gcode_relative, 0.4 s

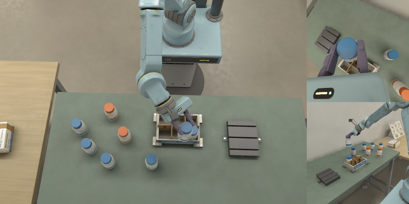R 646 -1 268, 63 54 -56, 65 -76 0, 39. Camera 941 -65 1194, -39 -3 -92, -4 100 -2

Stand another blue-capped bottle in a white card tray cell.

G91 G1 X-37.7 Y-12.4 Z-62.5 A0.3 B-0.1 C3.3 S29.5
